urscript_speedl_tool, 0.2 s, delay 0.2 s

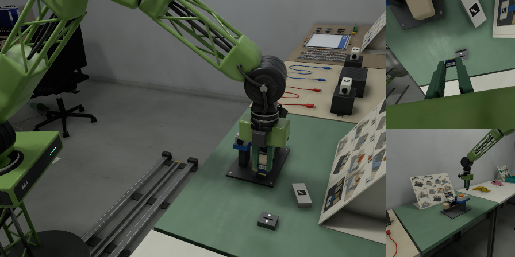R 144 515 690, 1 100 0, 89 0 -45, 23. Base. Camera 648, -3 49 87, 100 6 0

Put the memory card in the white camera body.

speedl(in_tool([0.220, -0.156, -0.030, -0.03, -0.01, -0.04]), a=5)
rq_move(255)
set_base([0.000, 0.000, 0.00])
